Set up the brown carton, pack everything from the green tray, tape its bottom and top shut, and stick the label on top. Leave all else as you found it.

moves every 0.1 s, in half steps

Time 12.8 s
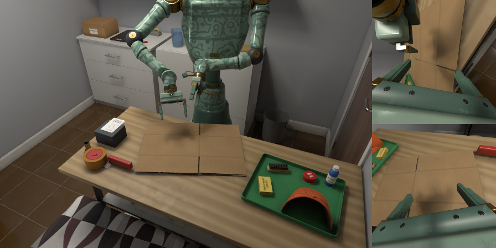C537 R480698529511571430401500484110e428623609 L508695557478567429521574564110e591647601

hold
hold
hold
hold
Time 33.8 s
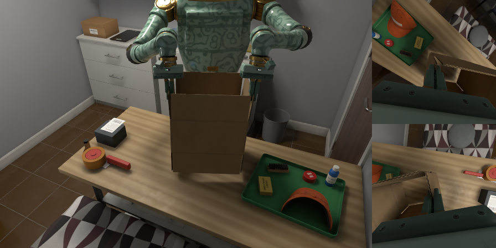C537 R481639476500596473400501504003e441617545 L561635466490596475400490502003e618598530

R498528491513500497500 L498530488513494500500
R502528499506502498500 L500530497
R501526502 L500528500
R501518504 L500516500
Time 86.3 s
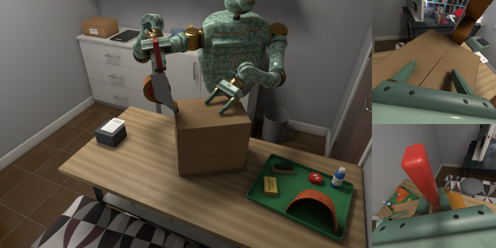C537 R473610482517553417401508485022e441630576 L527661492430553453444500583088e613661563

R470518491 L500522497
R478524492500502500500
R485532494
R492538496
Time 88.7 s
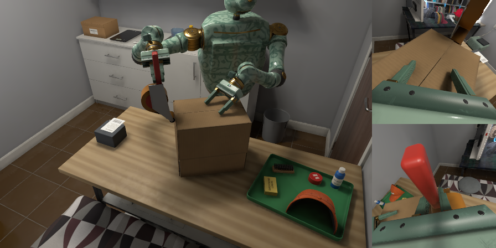C537 R471621481513553416401504487022e439634580 L527661492430553453444500583088e613662563

R510488500
hold
hold
hold
R509490498
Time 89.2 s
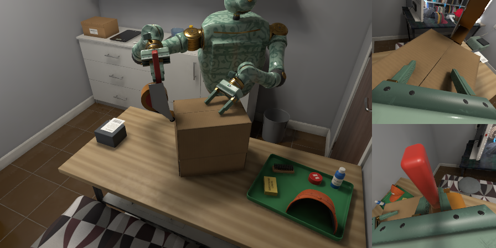C537 R471620481513553416401504487022e439634579 L527661492430553453444500583088e613662563

R509482498
R510476500
R510472500
R512470498
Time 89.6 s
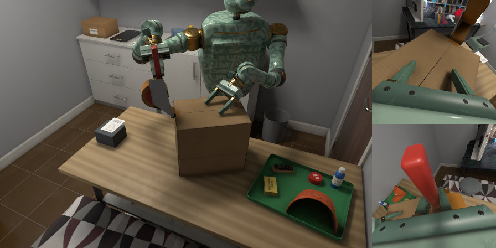C537 R472615481515553416401506486022e440632578 L527661492430553453444500583088e613661563

R512474498
R513478500
R520484502500500503500
R523496502498500504500
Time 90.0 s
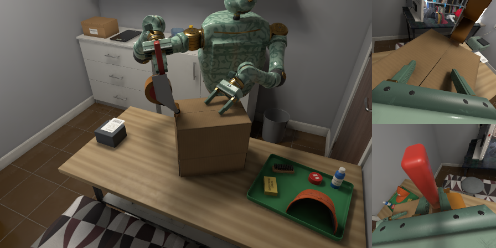C537 R476611482516553417401507486022e442630575 L527661492430553452444500583088e613661563

R523504502498500504500
R520510502
R517510502500498503500
R516510500499498506500
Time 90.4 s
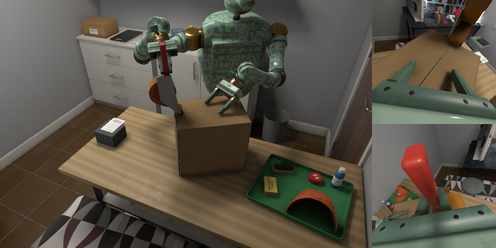C537 R479613482515553416401505486022e442631574 L527661492430553453444500583088e613661563

R514510501
R510506500
hold
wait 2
L499512496
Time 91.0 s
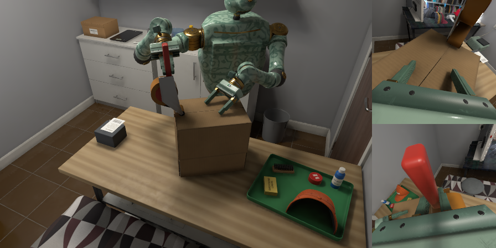C537 R481614483515553416401504485022e442632574 L527661492430553453444500583088e613661563

L502502499499500498492
L507488512495496504500
L517474530490492510470
L533476559481488521500
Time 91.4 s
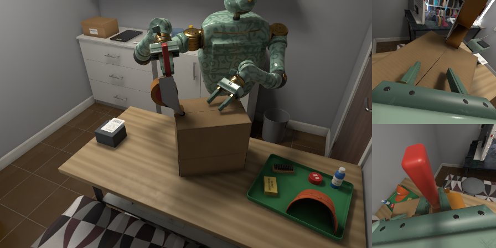C537 R481614482515553416401505485022e443631574 L529658495430549449441500581056e616665564

L546488581476484530477
L550498589476482533500
L545502582476482530497
L533510561482486522500
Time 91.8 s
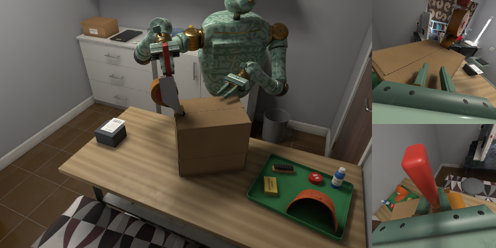C537 R481614482515553416401504485022e443631574 L539657512430524433431501572030e625687581

L522518539489492515500
L511526517495496507500
L504530505
L500520500
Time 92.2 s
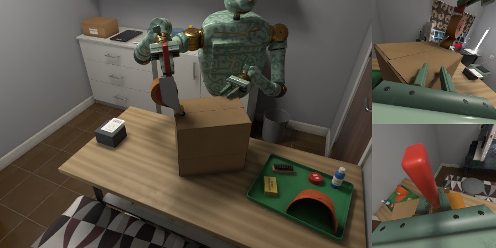C537 R481614482515553416401504485022e443631574 L542661517431515429428500569030e628694590

L499518498502500499500
hold
hold
R502502499
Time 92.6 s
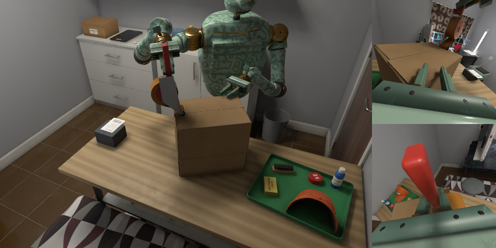C537 R481614483515552416401504485022e442632574 L542661517431513429428500569030e628695591

R516502500
R533502502501500504500
R545502504
R552502506501500504500
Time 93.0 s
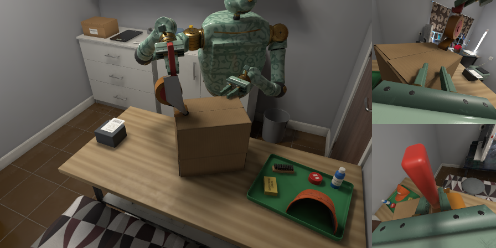C537 R487614483514553416401503486022e444631572 L542661517431513429428500569030e628695591

R559502506
R565502506501500504500
R572502508499500506500
R579502510499500508500
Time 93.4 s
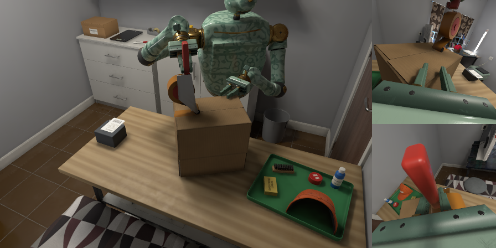C537 R500613485512553416401501486022e449630566 L542661517431513428428500569030e628695591

R590502511499498514500
R600502511500498518500
R604504513500500518500
R607506513498500520500
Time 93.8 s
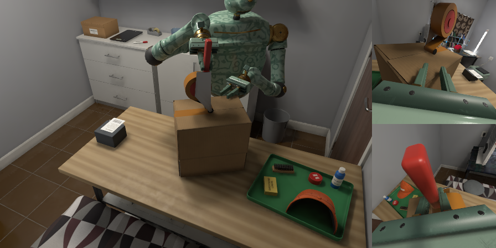C537 R520612488506552415401489486022e461625556 L542661517431513428428500569030e628695591

R605506511498498520500
R604508513500498518500
R601508512501500517500
R598508512500500516500
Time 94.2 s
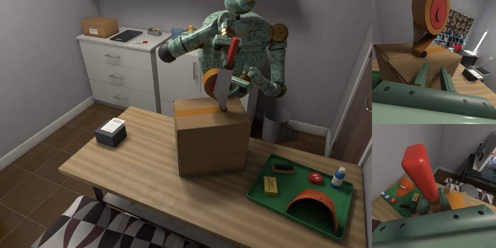C537 R542612491498550414404474487022e479617548 L542661517431513428428500569030e628695591

R594506510501498514500
R588506513501498514500
R580504512500500513500
R573504510499500511500
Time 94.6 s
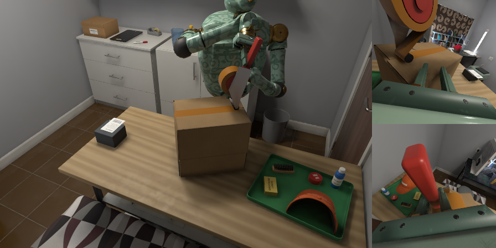C537 R560613494492549413408463487022e497611545 L542661517431513428428500569030e628695591

R563504507498498510500
R552502506499498508500
R529502504
R510500502
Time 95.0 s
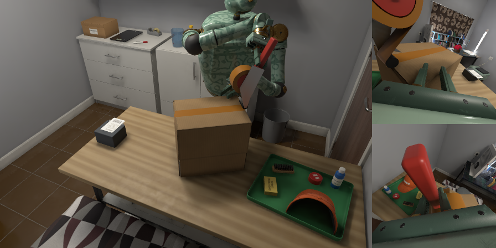C537 R571613495490549413410458487022e508608545 L542661517431513429428500569030e628695591

hold
R499498498498500501500
hold
hold
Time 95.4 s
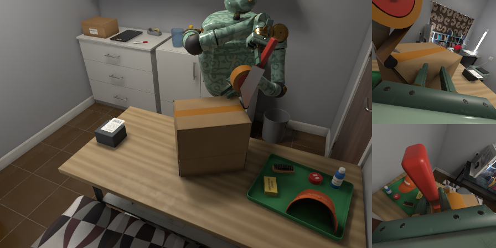C537 R571613495490548413410458487022e508608545 L542661517431513429428500569030e628695591

R507500499499500506500
R520502502498500510500
R535504505497500515500
R548508507497500521500 L499520496
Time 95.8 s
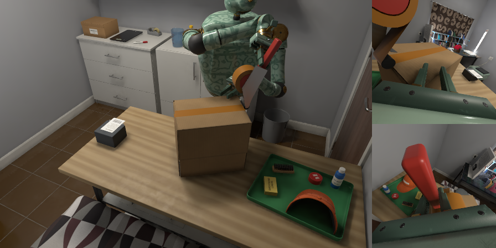C537 R576614496487547412413453487022e513607545 L542661517431513429428500569030e628695591

R556518508496500527500
R559526508496500529500
R556534508496500529500
R552538509495500528500 L499522498
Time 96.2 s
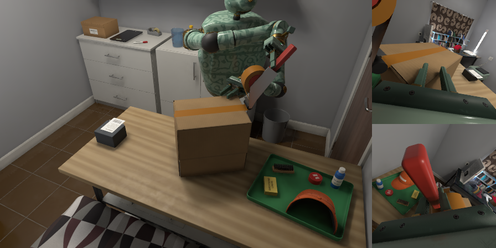C537 R588619497478541411424436489022e529608548 L542661517431512429428500569030e628695591

R536538506496498524500
R521534503498498520500
R502520499499500511500 L499522496
R489508499 L499524496
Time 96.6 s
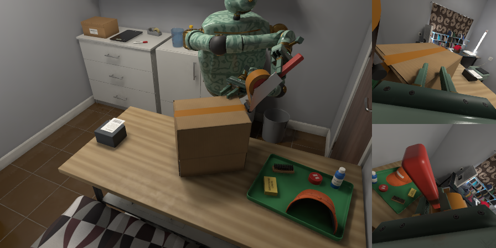C537 R593626498473536410433426490022e536611550 L542661517431512429428500569030e628695591

R482502497500500503500
R486500496
R492500496
hold
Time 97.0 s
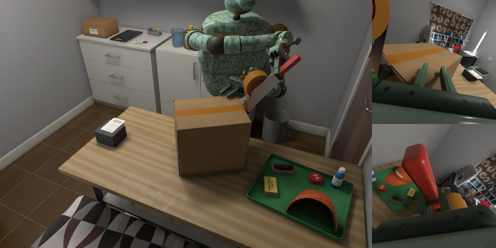C537 R591627498474536410433427490022e533611549 L542661517431512429428500569030e628695591

hold
hold
R495504497
R492512496
R492520496
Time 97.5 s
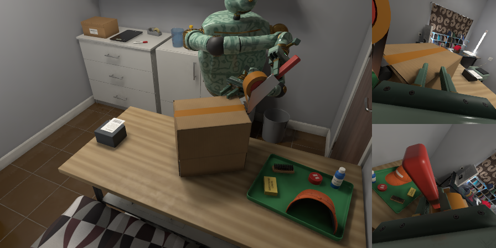C537 R591628498474536411432427490022e533612549 L542661517431511429428500569030e628695591

R493522498
R496524498
R496526498
R495526497
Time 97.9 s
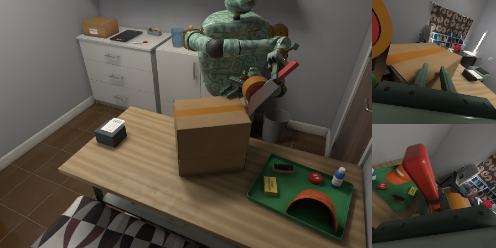C537 R590634498474536410432427490022e532615548 L542661517431511429428500569030e628695591

R495524497
R495522497
R496518498
hold
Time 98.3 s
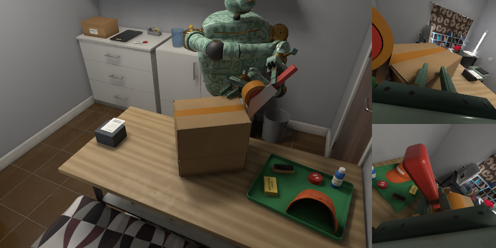C537 R590639498474536411432428490022e532617548 L542661517431511429428500569030e628695591

R496502498
hold
hold
R489492496498500501500
R482486494501500494500
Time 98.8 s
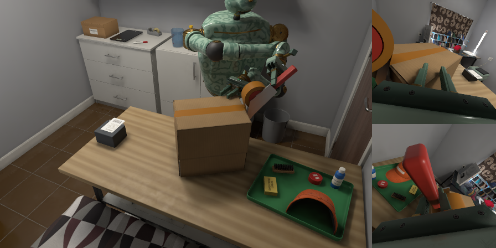C537 R590639498475537411431428490022e532617547 L542661517431511429428500569030e628695591

R476482494502500490500
R475480495501500489500
R475482495503500487500
R474482493503500487500
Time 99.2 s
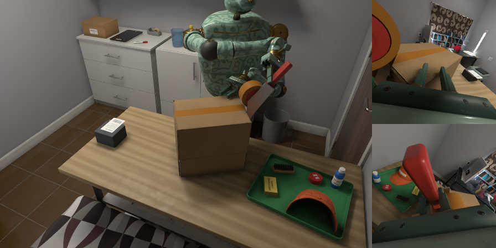C537 R585635497480541411423438489022e524616546 L542661517431511429428500569030e628695591

R475486495501500489500
R478490495501500492500e474506493
R483494496e486508496
Re494500499
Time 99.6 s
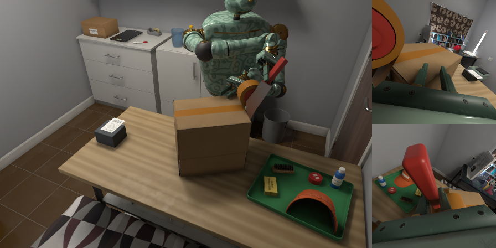C537 R582633497484544412417446488022e519616544 L542661517431511429428500569030e628695591

hold
R493502495
R493502495499500506500
R499496496500500503500
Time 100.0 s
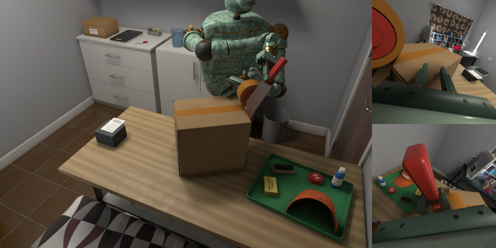C537 R582632497484545412417446488022e519616544 L542661517431511429428500570030e628695591

R506488498500500500500
R516472500501500494500 L499522496
R520454502501500489500 L499516496
R506426501502500483500 L499504496
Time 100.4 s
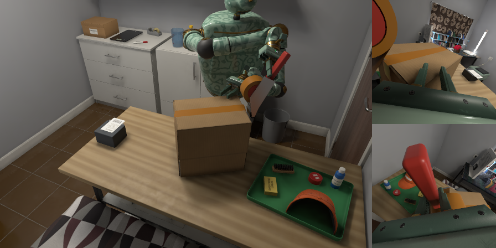C537 R585625497487546412413452488022e521613545 L542661517431513429428500569030e628695591

R485406497503500479500 L500492497
R459408495504500476500 L507480505505502493500
R438422494502498475500 L516472516505506493500
R414446490501500476500 L530476524506508492500
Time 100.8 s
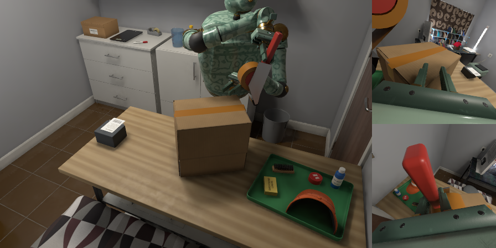C537 R575607496497551414406470486022e512606546 L545657519430518431430501571030e629692588

R396470484501500476500 L541482531508510491500
R387484482504500476500 L548486536510512490500
R382488483504500476500e387538508 L549488537510514490500
R382488483504502476500e398540514 L549488537510514490500
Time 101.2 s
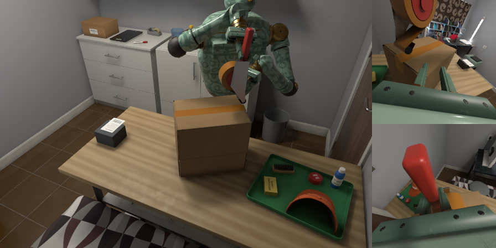C537 R551604492507553415402489485022e488611546 L555653526426527439437501577030e641688585

R384488482502502477500 L549490535508514488500
R383490480503502479500 L551490528508514488500
R383494480503500479500 L552490522510514487511e564460489
R381498479502500480500 L551492515509516485500
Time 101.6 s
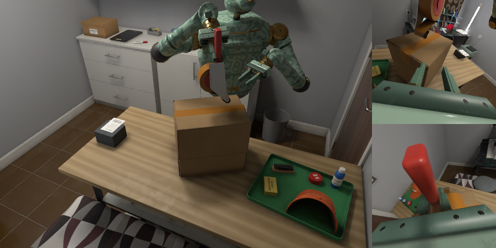C537 R526603488516553417401506485022e468619552 L566651532423538449445501583041e655681582

R383500477500502482500 L550494508509516485513
R384502476502502483500 L553496498509514482500
R384506476503502485500 L555496491509514482514
R385510473503502485500 L551498486509514482500
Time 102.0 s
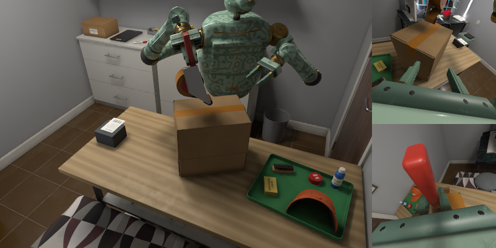C537 R501605482522552418403519486022e454627562 L577650531423550460454502589068e667670580

R383512472503502485500 L551500484509514480513e529454491
R383512472503500485500 L553498482509516480500
R383512475501500486500 L554498481508516481513
R385512473501502486500 L554498481508514481500
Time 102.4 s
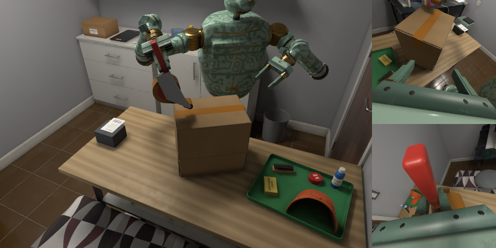C537 R475608476528551419406530486022e446631570 L588650527427563472466502594094e673660579

R385512473501502486500 L554498484508514481512
R390510474501502486500 L551498484509514482500
R400510476501502486500 L547498485507512484504
R426506483501500489500 L537498488505510488500
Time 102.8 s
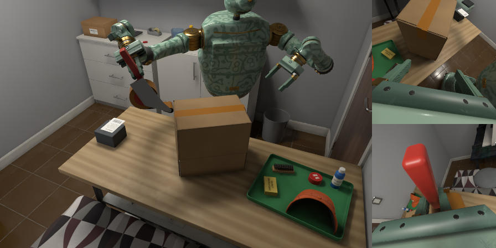C537 R452611471533549419409540487022e445630570 L599649524433572483475500597110e676651577

R457502492501500494500 L523498494504506492500
R483498498 L511498501
L504498502
hold
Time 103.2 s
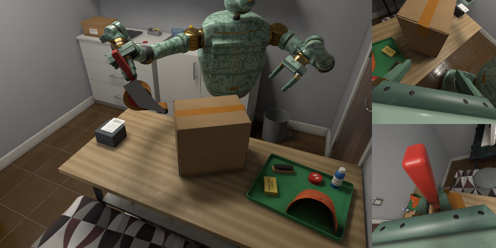C537 R448611470534548419410541487022e446629569 L601649523435574485477500597110e676649576

hold
R501498502500500497500
hold
L501498504
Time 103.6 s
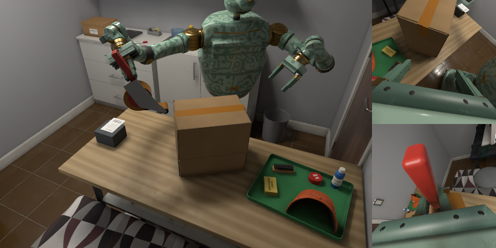C537 R448611470534548419410542487022e447629569 L601649523435574485477500597110e676649576

hold
hold
hold
B501498499
B504494497
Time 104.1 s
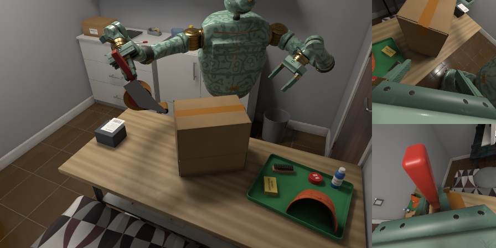C537 R448611470534548419410542488022e446629569 L600649523434574485477500597110e676649576

B508487494
B512480490
L494500499 B516474487
B519469485
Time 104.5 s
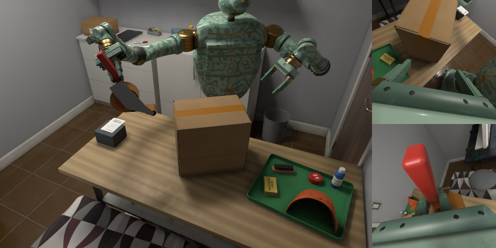C537 R434611467531548418410542491022e437629567 L588649515434574487480500598110e667649568

B521465484
B522463482
B523462481
R500496503 B523462482
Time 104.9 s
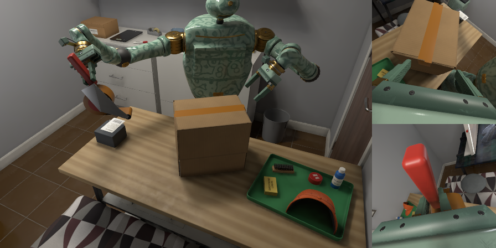C537 R409611463527548417409542495022e418629563 L565649503434574491486500599110e648649551

B521464483
B519468485
B517472486
B514478489
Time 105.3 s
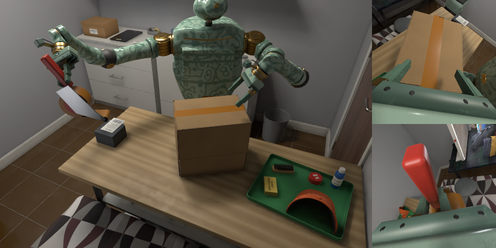C537 R389611461523548415409542499022e401629560 L546649494433574494490500600110e630649538

B509484492
B505491496
hold
hold
